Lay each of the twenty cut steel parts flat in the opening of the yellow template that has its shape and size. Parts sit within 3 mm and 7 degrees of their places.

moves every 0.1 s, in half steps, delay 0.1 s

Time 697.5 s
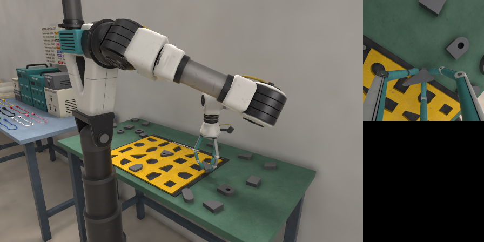C518 R529629501500600500426500432029t500479698i517510699m481512699e553540414

R447496626502598500500
R447496626502598500500
R447496626500600500500
R449496624500598500500
R452498616500592500500
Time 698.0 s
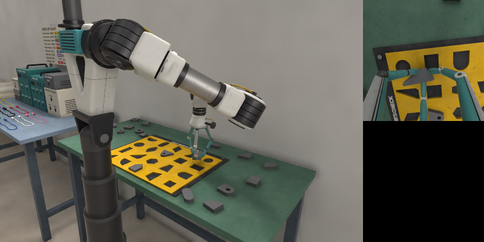C518 R519629524500600500401500489029t500479698i517510699m481512699e547551441

R456504601502580500500
R466510578502562498500
R475518553502544498500
R485522530t500527491i462482482m538476481
R493524513
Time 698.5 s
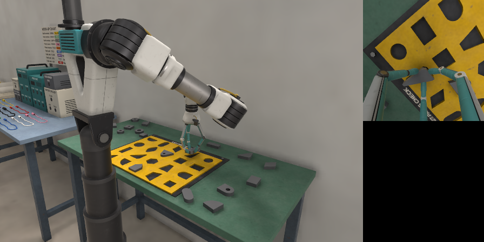C518 R513632540500600500405500532029t500479698i516511699m480511699e540556455

R496518502
hold
Ri465481483m539478481
hold
hold
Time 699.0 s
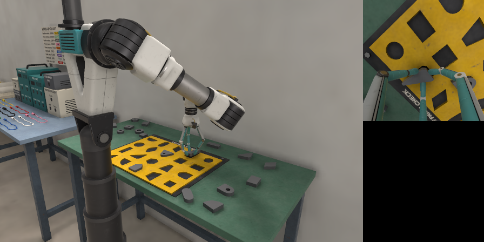C518 R513634540500600500405500532029t500479698i515511699m480511699e539557455

R496496498500498500500
R496496496500490500500t499526491m539479481
R495498494500486500500
R496498496
R496502498
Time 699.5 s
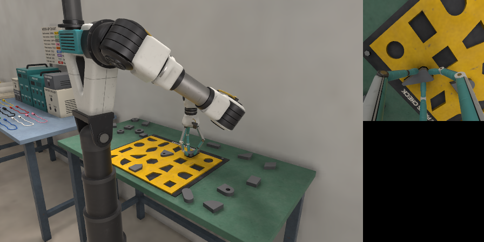C518 R513635540500600500404500527029t500479698i516511699m480511699e539557455

R496506500
R498510500
R498510500
R498510500
R496506500i465480483m540479481
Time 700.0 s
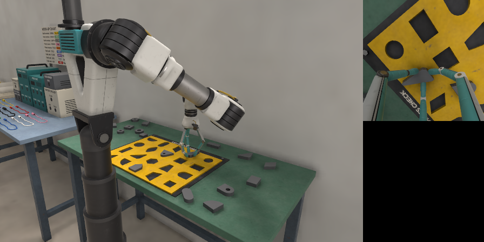C518 R513637540500600500404500526029t500479698i516511699m480511699e539558455

hold
hold
Rt499519494i474486489m530485488
R498502500t500506499i492496498m509496498
R498496500t500499500i501500500m499500500
R496486500t500499500i501501500m499501500
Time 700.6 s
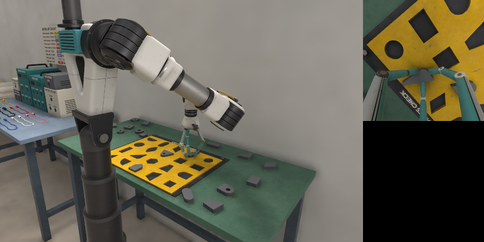C518 R513636540500600500404500527031t500477699i517511699m479511699e539558455

R496474500t500499499i501501500m499501500
R498464498t500499500i501501500m499501500
R507462489500502498500t500494500i507504500m495503500
R520466478498504498500t500487501i513507500m490506500
R544474459498506498500t500482501i516508500m487508500
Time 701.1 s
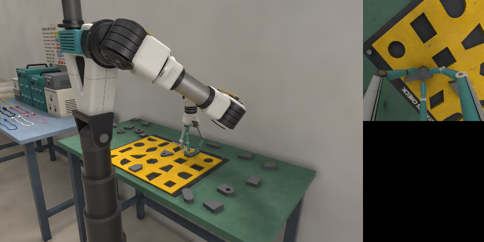C518 R514631539501600500404500527047t500470698i524516699m473515699e541555453

R568480438498510498500t500481501i517508500m485509500
R594488416500514498500t500482500i516508500m485509500
R608494400500516500500t500483500i516509500m485509500
R615496391500518500500t500488500i512507500m488507500
R619496391500518498500
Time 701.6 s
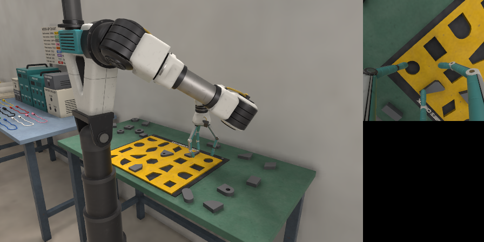C518 R533629522501600500407501536103t500441699i550529699m450529700e548551435

R619496391500518498500i503502500
R619498391498518498500
R619502391498520498500
R619504393498520498500
R610512398500518498500
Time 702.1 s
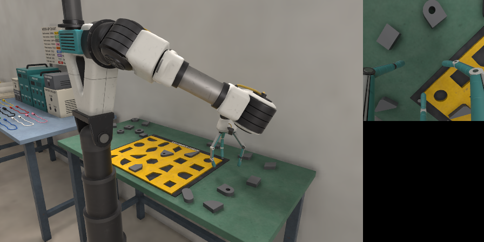C518 R558629500502600499413502549109t500439699i553531699m447530699e551544412

R599516409500514498500
R573518430500512498500
R549518453
R526512475
hold
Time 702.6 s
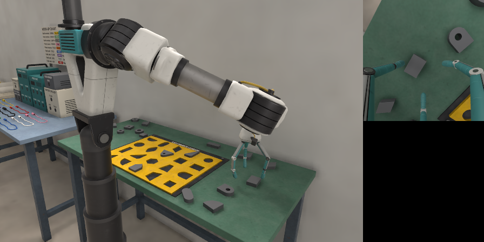C518 R573633486502600499417502555109t500439699i553531699m447530699e550541403

hold
R498498500
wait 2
R498516500500502500500t500506500i495497500m505497500
R498534500t500512500i490494500m510494500
R498534498t500512500i489494500m510494500
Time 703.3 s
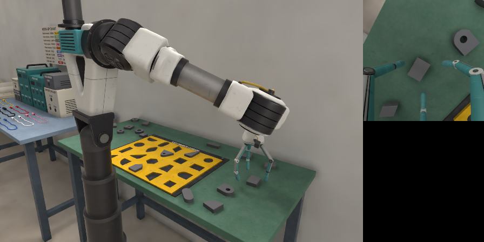C518 R574636485502600499417503556097t500445699i548528699m452528699e550542403

Rt500512500i489494500m510494500
Rt500512500i490494500m510494500
Rt500512500i490494500m510494500
Rt500512500i490494500m510494500
Rt500498500i490494500m511494500
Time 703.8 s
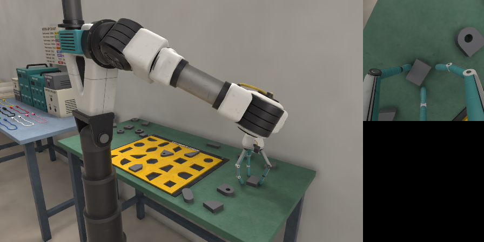C518 R575638485502600499417503556060t500464700i531518699m468518700e549543403

Ri490494500m511494500
Rt500506499i496497499m504497499
Rt500519497i489493496m511493496
Rt500526495i481488493m519489493
Rt500523494i479485492m521485492
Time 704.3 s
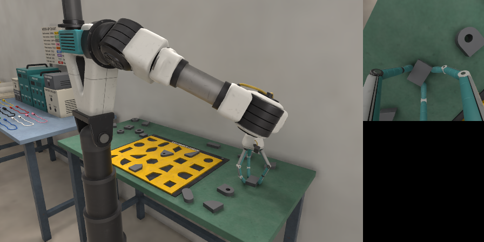C518 R575638485502600499417503556045t500465699i521516698m479515698e549543403

R496494500t500525494i483483493m517483493
R496482500t500526494i491483495m509483495
R494468503i493483496m507483496
R487454505500492500500i494482496m507482496
R473450511500482500500e508478495
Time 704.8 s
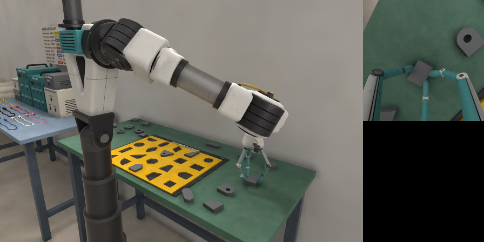C518 R574636485502600499417503556036t500466699i513515696m487514697e550541403

R446452522500462500500i495482496m506482496
R419460533500442500500i488486494m512486494
R392472546498422500500
R375486552498408500500
R365492557500400500500
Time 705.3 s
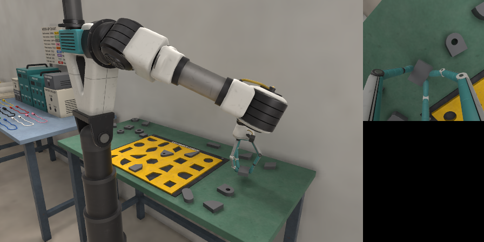C518 R561629491503600499403503523035t500466699i512515696m489515696e551540406

R361494557500398500500
R361496557500398500500
R363496557500398502500
R373500552500406502500
R386502546500416500500
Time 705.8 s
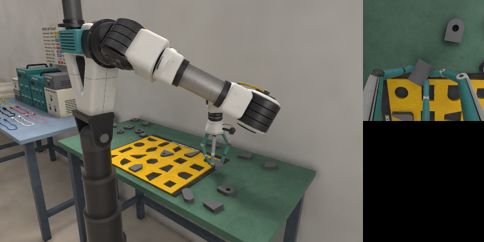C518 R533629503502600501412502452035t500466699i511515696m489515696e551545418

R411512534500436500500
R438518525500456500500e496512537
R465524512500476500500e498508518
R485526506
R494518501
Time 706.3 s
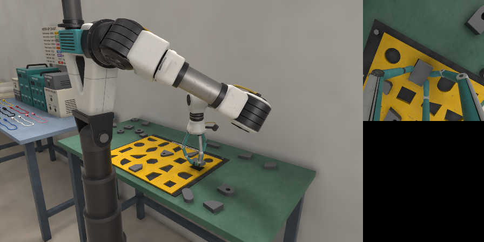C518 R518632509502600501436502423035t500466699i511515696m489515696e549548426

hold
hold
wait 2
R498498502
R498500504
R498504504
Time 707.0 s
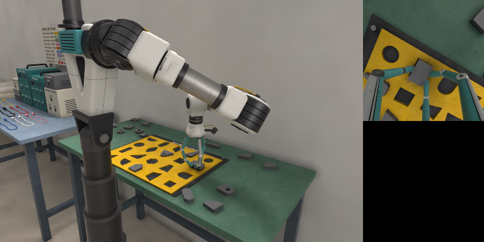C518 R518635509501600502437502423035t500466699i511515696m489515696e549549426

R498508502
R498510500
R498510500
R498510500
hold
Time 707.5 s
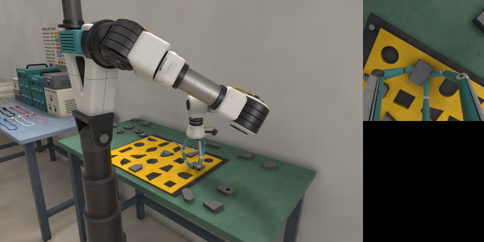C518 R519637510502600502436503423035t500467699i511516696m489516696e549550426

R498496500500500500500
hold
hold
R496496500
hold
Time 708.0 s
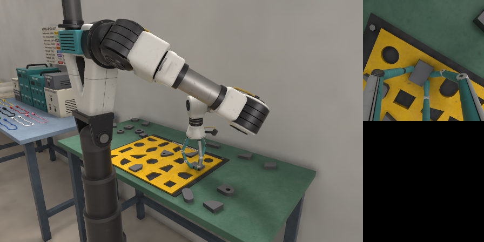C518 R519637510502600502436503423035t500467699i511516696m489516696e549550426

hold
Rt500521495i490489496m509489496
R496494500t500509499i496494499m503495499
R496488500t500499500i501500500m499500500
R496480500i502500500
R498468500t500499500i503500500m498500500
R500464500500498500500t500498500i503501500m498501500
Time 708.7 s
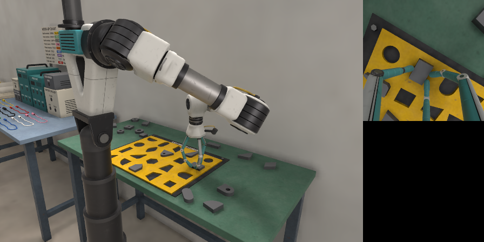C518 R518634510502600502436503423038t500465699i513517696m488516696e549549426

R512466499500496500500t500494500i511503501m489503501
R530472501500492500500t500489500i519505502m480506502
R562478501498484500500t500485500i523507502m476507502
R597484502498474500500t500483500i522508502m478508502
R631488504500466500500t500483500i519508501m481507501
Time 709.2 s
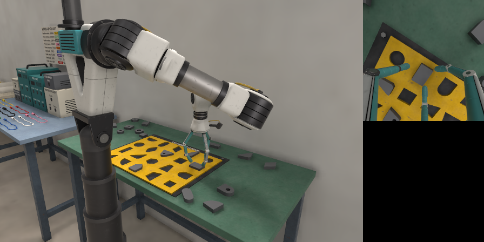C518 R530629510501600502445502416089t500444699i541526699m459526699e551544424

R653492504500460500500t500483500i517508501m483508501
R667496504502458500500i513506500m487506500
R671496504502458498500t500496500
R673498504502456498500t500502500
R673496504500456498500t500503500
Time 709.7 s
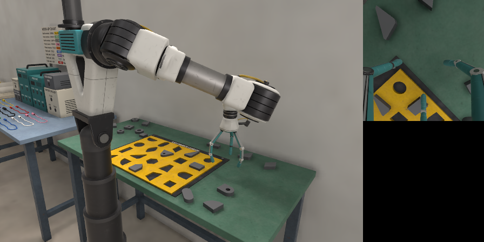C518 R561629511500600502469502405119t500432699i557533699m444533700e554538422

R673500504500456498500
R669504504502456498500
R655512504502458498500
R639516501502464498500
R605518501500472498500
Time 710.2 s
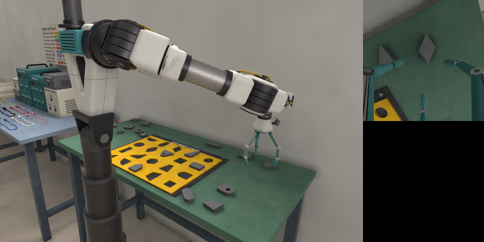C518 R596631512499600502499502400118t500434699i557533699m443533700e555536434

R570516501500480496500
R536512500
hold
hold
hold
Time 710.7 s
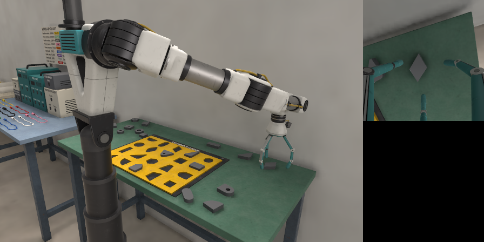C518 R606633512500600502507502400118t500434699i557533699m443533700e554537441

hold
R496516498500502500500t500503500i497498500m502499500
R498532498500504500500t500509500i492496500m507496500
R498532498t500512500i489494500m510494500
Rt500512500i489494500m510494500
Rt500512500i489494500m510494500
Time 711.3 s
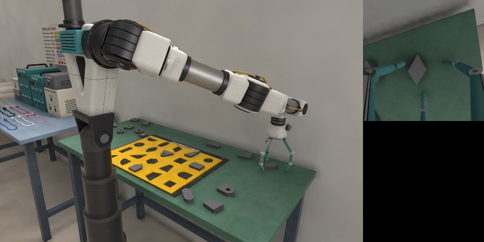C518 R606638512500600502506502400094t500446699i546527699m453527699e552539443

Rt500512500i490494500m510494500
Rt500512500i490494500m510494500
Rt500499500i490494500m510494500
Rt500496500i490494500m510494500
Ri490494500m510494500
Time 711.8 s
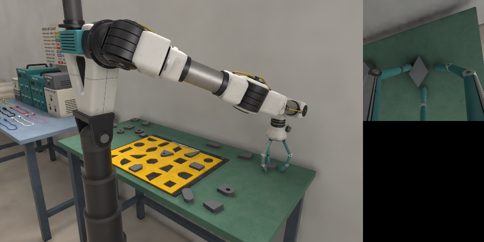C518 R606638512500600502506502400066t500456700i532519699m467519700e552539443

Rt500499500i490494500m511494500
Ri490494500m511494500
Rt500504499i498499499m503499499
Rt500513499i491495497m509495497
Rt500504500i498499500m503498500
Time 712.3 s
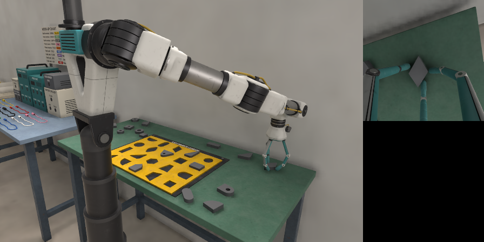C518 R606638512500600502506502400046t500456699i519511699m480512699e552539443

hold
Rt500506499i497497499m503497499
R496496500t500515498i486491495m513491495
R496484500t500523495i478486490m522486490
R494468501i482487492
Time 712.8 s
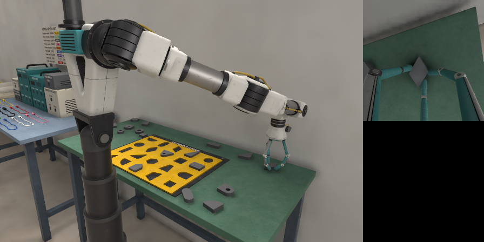C518 R606638512500600502506502400027t500462699i505509695m494509696e552539443

R483454506500498500500t500526494i488485494m513485493
R465448514502494500500t500524495i487486493m513486493
R436452525500486500500
R406460538500480500500
R375472554500472500500
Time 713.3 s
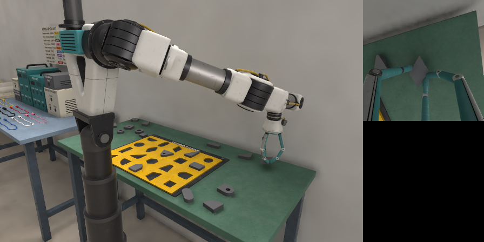C518 R597630516500600502512502401026t500462699i505509695m495509695e554536438

R354484562500468500500
R340492567500466502500
R336494568500464502500
R336496570500464502500
R336496568500464502500
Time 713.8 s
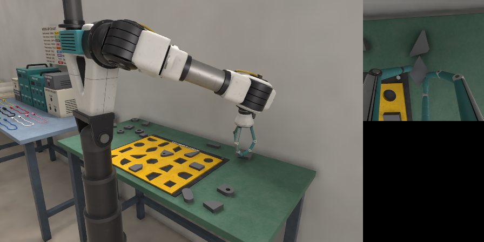C518 R563628531499600502538502407026t500462699i505509695m495509695e553538441

R334496568500464500500
R336496568500464500500
R336496570500464502500
R336496570500464502500
R336496570500464502500
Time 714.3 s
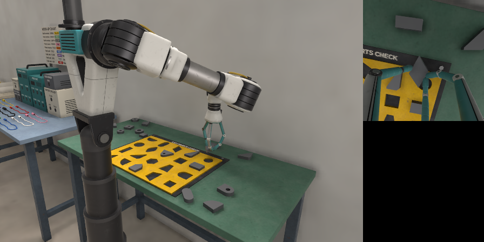C518 R533629543499600502558502419026t500462699i505509695m495509695e548541455

R338496568500464502500
R350498562500468500500
R367504554500470500500
R398512541502478500500
R429518530502484502500
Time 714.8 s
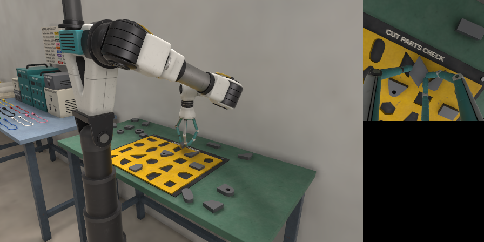C518 R504630556498600501575502434026t500462699i505509695m495509695e538544473

R461524514
R483526506
R492520501
hold
hold
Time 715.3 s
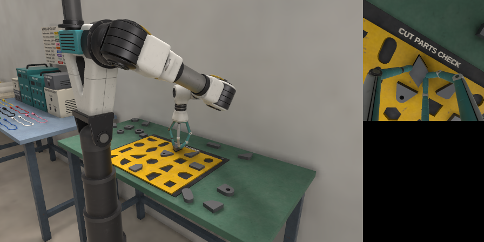C518 R499635558497600502577503437026t500462699i505509695m495509695e535547475

R498496500500500498500
hold
R498496500
R496498500
R496500502
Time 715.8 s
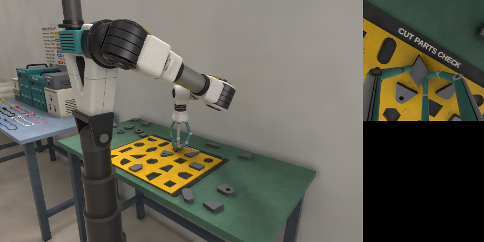C518 R499635558498600501577502437026t500462699i505509695m495509695e535547476

R494504505
R496506502
R496510500
R496510500
R496510500
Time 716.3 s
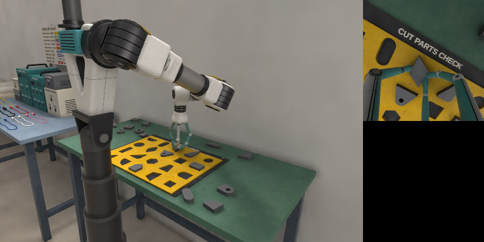C518 R499637558498600502577503437026t500462699i505509695m495509695e534548476

R496506500
hold
hold
Rt500516498i491489496m509490496
R498502500t500505499i497497499m503497499
